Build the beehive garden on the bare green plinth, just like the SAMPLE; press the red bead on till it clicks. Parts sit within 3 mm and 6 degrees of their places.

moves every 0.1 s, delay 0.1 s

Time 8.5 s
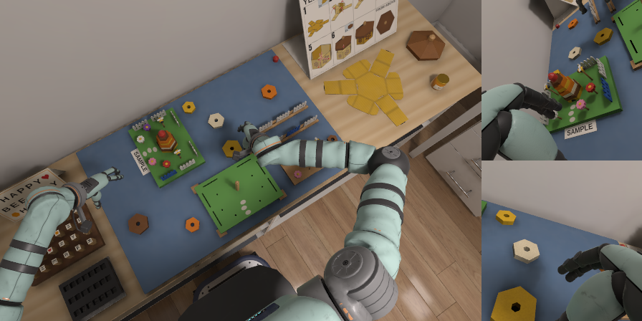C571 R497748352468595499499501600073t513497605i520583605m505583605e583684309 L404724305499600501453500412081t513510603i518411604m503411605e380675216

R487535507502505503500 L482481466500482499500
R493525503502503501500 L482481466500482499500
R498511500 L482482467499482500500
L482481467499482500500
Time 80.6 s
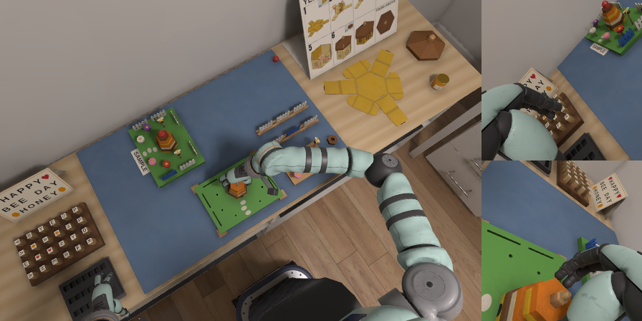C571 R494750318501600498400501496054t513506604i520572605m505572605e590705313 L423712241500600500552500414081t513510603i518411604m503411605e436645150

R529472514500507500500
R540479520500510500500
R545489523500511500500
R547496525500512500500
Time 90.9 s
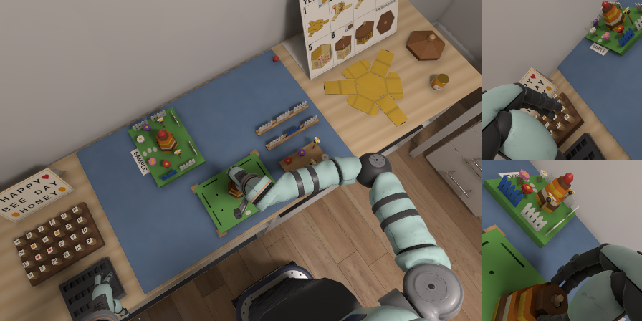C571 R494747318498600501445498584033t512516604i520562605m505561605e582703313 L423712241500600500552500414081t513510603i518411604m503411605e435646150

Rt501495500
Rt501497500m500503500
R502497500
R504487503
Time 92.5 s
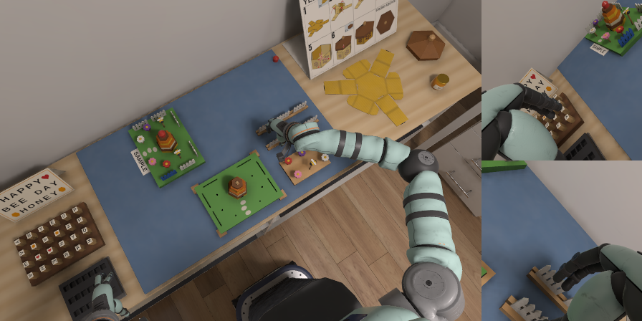C571 R527751357500600500448500586044t512511604i520567605m505568605e609700313 L423712241500600500552500414081t513510603i518411604m503411605e435646149

R503506502
hold
hold
hold
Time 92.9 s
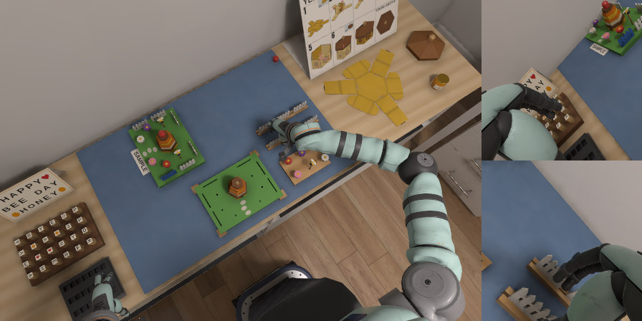C571 R528755359500600500448500586044t512511604i520567605m505568605e610702313 L423712241500600500552500414081t513510603i518411604m503411605e436646150

hold
R500499499
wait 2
R500506499t500503500i500498500m500498500
R500514500t500508500i500493500m500493500e496505500
R501516501t500513500i500488500m500488500
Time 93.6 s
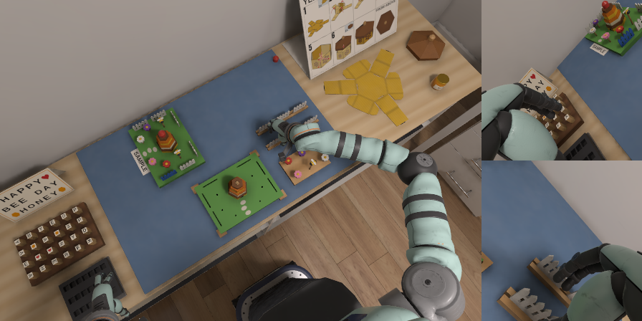C571 R527756359500600500448500586044t513511604i520567605m505567605e609703312 L423712241500600500552500414081t513510603i518411604m503411605e436646150

R501515500t500512500i500488500m500488500
R501515499t500503500i500498500m500498500
R501515498t501515496i499492498m500493498
R501508499t500503500i500497500m500496500
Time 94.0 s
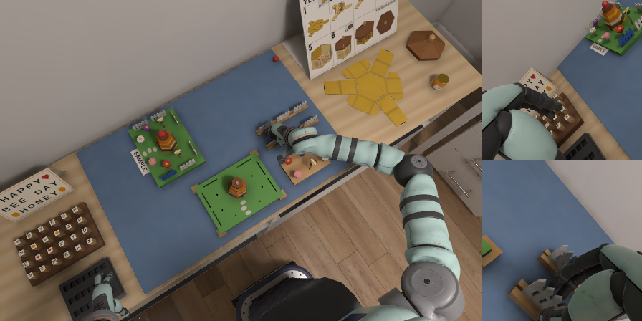C571 R528764359500600500449500586020t513523605i520555605m505556605e608706312 L423712241500600500552500414081t513510603i518411604m503411605e436645150

hold
Rt501508497i499495499m500495498
Rt500499500i500499500m500499500
Rt500500501i500498501m500498501
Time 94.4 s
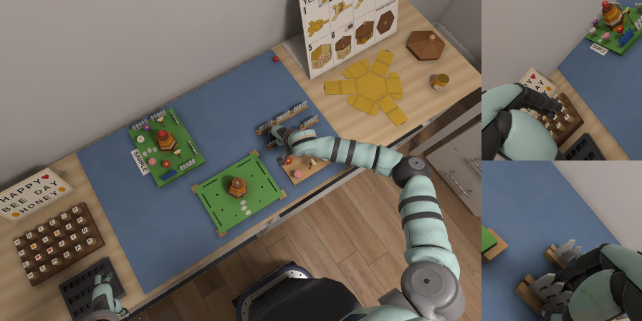C571 R528766359500600500448500586010t513529604i520551605m505551605e608708312 L423712241500600500552500414081t513510603i518411604m503411605e436645150

Rt499498502i501498501m500498502
R501499499t500501501i500495500m500496500
Rt500504500i500493499m500494499
Rt500505500i500494500m500494500
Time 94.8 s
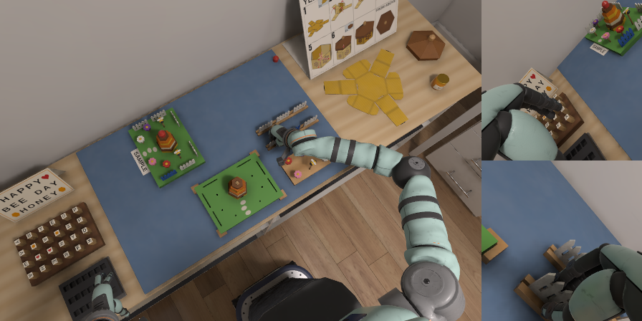C571 R528766359500600500448500586006t513530604i520548606m505548606e608708311 L423712241500600500552500414081t513510603i518411604m503411605e436645150

hold
Rt500502499i499498499m500499499
Rt501507497i498496497m499497497
Rt501512495i498494497m499495496
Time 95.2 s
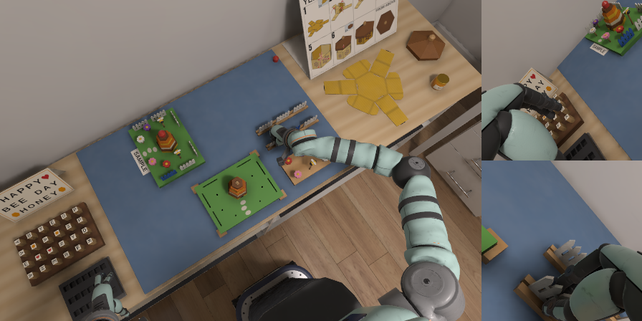C571 R528766359500600500448500586000t513532605i520545606m506545606e608708312 L423712241500600500552500414081t513510603i518411604m503411605e436645150

Rt501513495i498493497m499494497
R501496499
R500486499
R497475497
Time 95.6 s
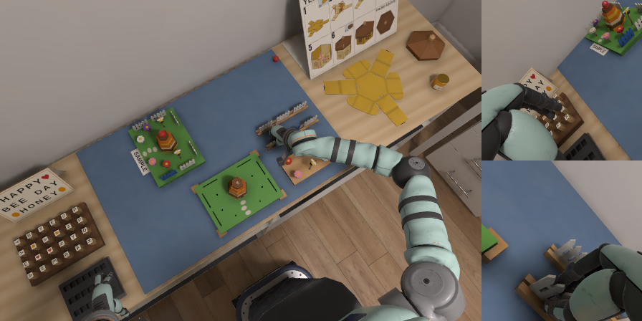C571 R528766359500600500448500586000t512533604i519544605m505545605e608708312 L423712241500600500552500414081t513510603i518411604m503411605e436645150

R485472488
R472476480500500501500
R464483476501500501500
R460490474
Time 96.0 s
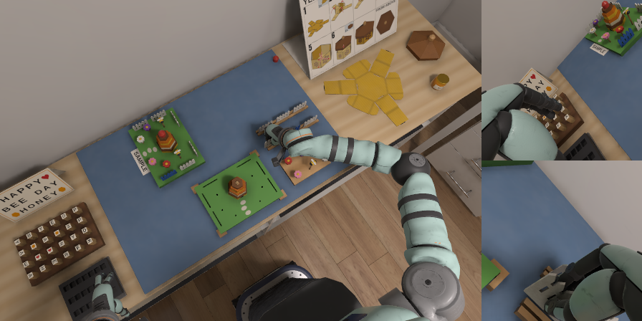C571 R521756355500600501449499586000t512533604i519544605m505544605e605704313 L423712241500600500552500414081t513510603i518411604m503411605e436645150

R460495473501500501500
R461496473502500501500
R461495472502500501500e463502496
R461495472e462501494
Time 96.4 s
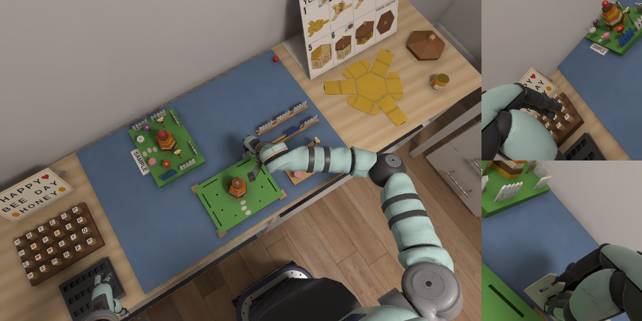C571 R503753343499600503449497586000t512533604i519544605m505544605e590707313 L423712241500600500552500414081t513510603i518411604m503411605e436645150

R461496473501500501500e461502492
R461497473502500502500
R461501473
R464506475501499501500
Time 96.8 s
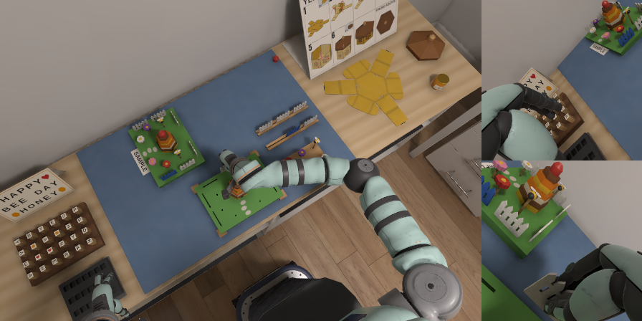C571 R484752331497600505449495586000t512533604i519544605m505544605e573707310 L423712241500600500552500414081t513510603i518411604m503411605e436645150

R474514481
R485520489501500501500
R495514495
hold
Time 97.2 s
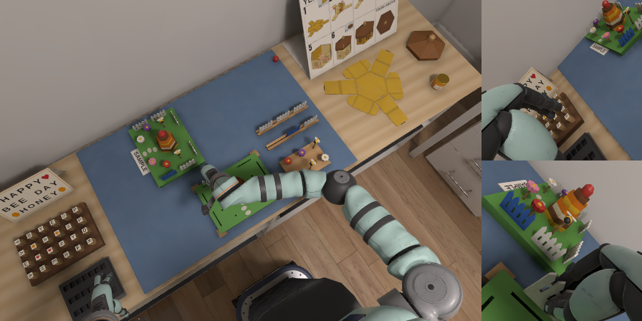C571 R472759323497600506448494585000t512533604i519544605m505544605e561711303 L423712241500600500552500414081t513510603i518411604m503411605e436645150

R502499500
hold
hold
hold
hold
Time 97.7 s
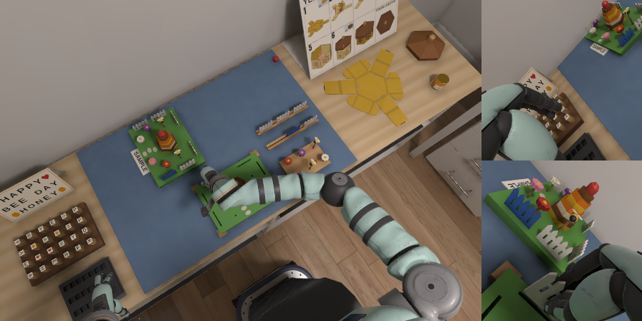C571 R471760323497600506448493585000t512533604i519544605m505544605e560711303 L423712241500600500552500414081t513510603i518411604m503411605e436645150

R502498500
hold
hold
hold
R501501500502500498500
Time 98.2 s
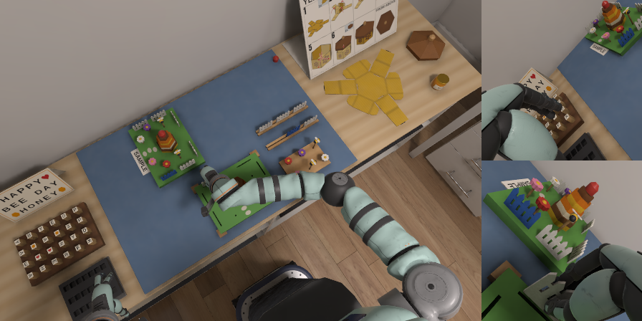C571 R471760323496600506448493585000t512533604i519544605m505544605e560711303 L423712241500600500552500414081t513510603i518411604m503411605e436645150

R500503500504499496500t500511496
R500504500503499497500
R501503499501500499500
R502501498
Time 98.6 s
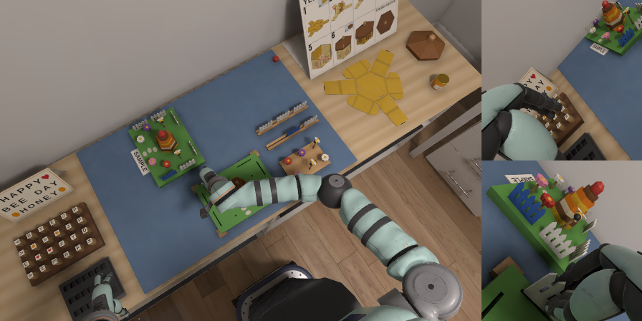C571 R471762324501600510447492585000t512533604i519544605m505544605e559712301 L423712241500600500552500414081t513510603i518411604m503411605e436645150

R503499497
R501500498
R499501499
R500500500498500503500
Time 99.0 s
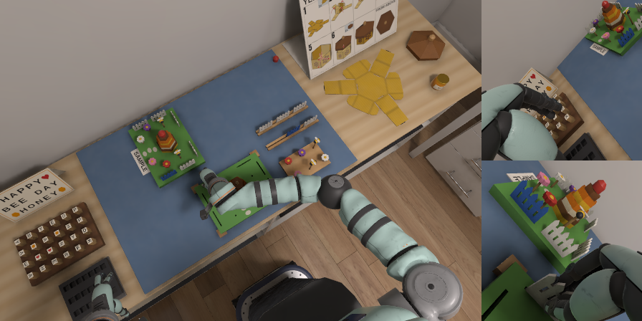C571 R471763323501600510448492585000t512533604i519544605m505544605e558712301 L423712241500600500552500414081t513510603i518411604m503411605e436645150

R502500501497500505500e507499504
R503500501498500504500
hold
hold
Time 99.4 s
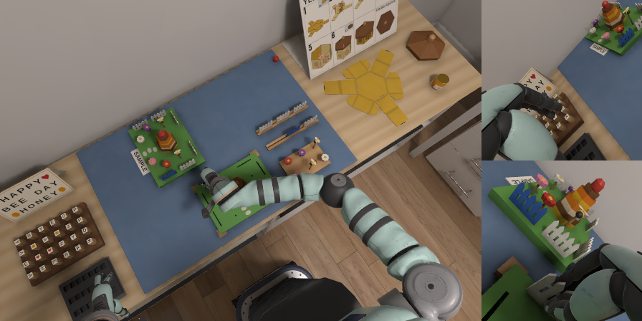C571 R471764323496600507448492585000t512533604i519544605m505544605e560712302 L423712241500600500552500414081t513510603i518411604m503411605e436645150

hold
R502502500
R502505500
R502503500
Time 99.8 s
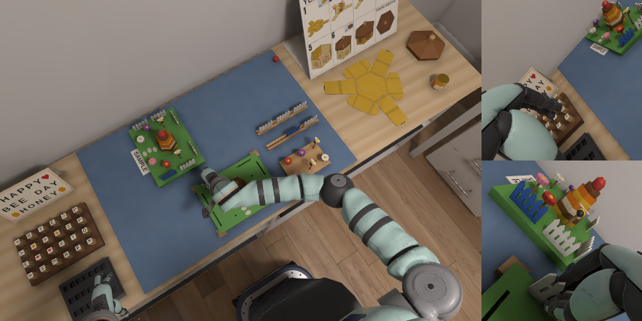C571 R471765323496600507448492585000t512533604i519544605m505544605e560713302 L423712241500600500552500414081t513510603i518411604m503411605e436645150

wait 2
Rt501508497i499495498m500496498
Rt500503499i500498499m500499499
Rt500499500i500501500m500501500
Rt500499500i500501500m500501500
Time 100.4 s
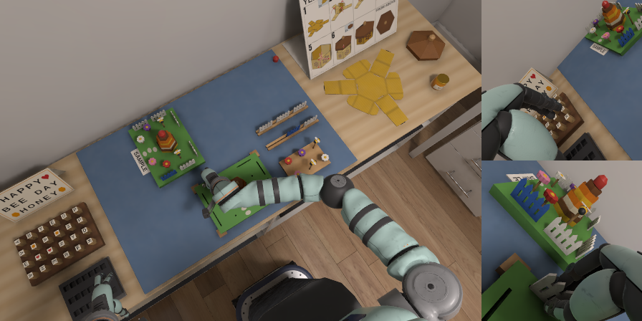C571 R471765323496600507448492585000t512533604i519544605m505545605e560713302 L423712241500600500552500414081t513510603i518411604m503411605e436645150

Rt500498500i500502500m500502500
Rt500497500i500502500m500502500
Rt500494500i500506500m500506500
Rt500492501
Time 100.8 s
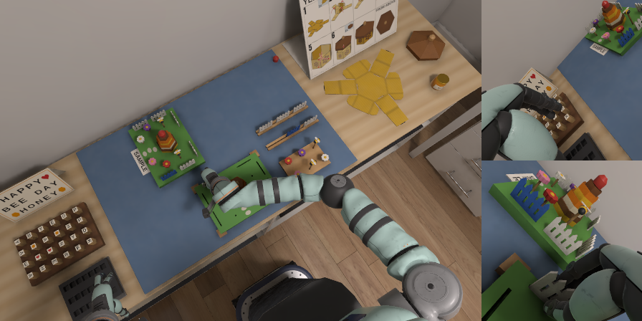C571 R471765323496600507448492585003t512532604i519547605m505547605e560713302 L423712241500600500552500414081t513510603i518411604m503411605e436645150

Rt500491501
Rt500492501
R501498499t501493501
R501488499m501500500
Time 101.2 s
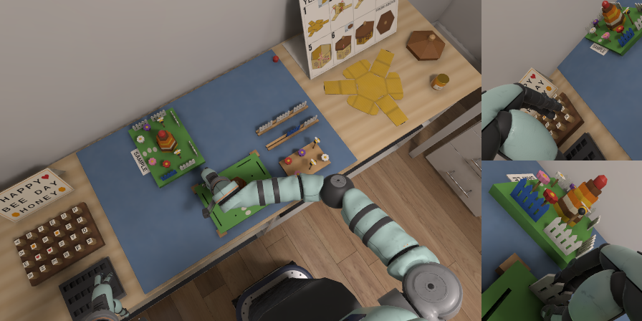C571 R471765323496600507448492585014t512526604i519552605m505552605e560713302 L423712241500600500552500414081t513510603i518411604m503411605e436645150

R502476500t501496501
R507468503t500502500
R515466508t500504500
R528473517499500500500t500505500
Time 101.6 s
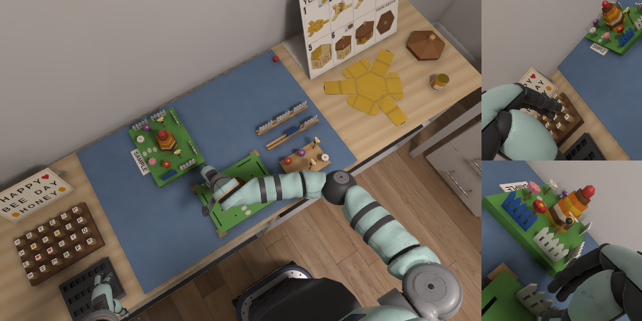C571 R472757324496600507448492585019t513521605i519552605m506552605e562710304 L423712241500600500552500414081t513510603i518411604m503411605e436645150

R539483524499500499500e535491517
R545491528499500499500e540491516
R547496529498500499500
R546497528
